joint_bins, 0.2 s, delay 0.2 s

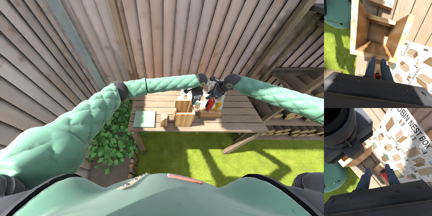R joints 53 69 -68 119 66 -59 -15, 702 -349 1064, 36 25 -90, 86 -46 22, 40. L joints 67 4 -86 86 66 -90 -10, 695 -249 999, 0 -1 -100, 100 0 0, 16. Torso joints 892. Base. Head 0 52. Camera 140 -8 1643, 61 0 -79, 0 -100 0

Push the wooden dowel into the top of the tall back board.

128 128 128 128 128 128 128 94 127 128 127 126 127 129 127 38 128 128 128 128 128 128
